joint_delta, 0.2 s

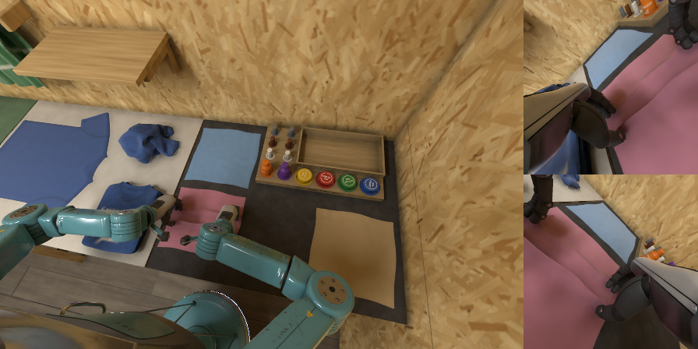R joints 62 44 -81 125 25 -85 81, 440 -144 19, -5 0 -100, 100 -1 -5, 37, tips 15 21 124, 21 73 125, 4 73 125. L joints 60 25 -80 117 21 -95 83, 440 53 19, -4 0 -100, -100 -1 4, 37, tips 15 -21 124, 21 -73 126, 5 -73 125. Torso joints 270. Base. Camera 248 -334 781, 46 14 -88, 19 -98 -6

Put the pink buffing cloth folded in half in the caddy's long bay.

R500498501493500505498500t500500500i500500500m500500500 L499500500493498507498501t500500500i500500500m500500500 B500500500
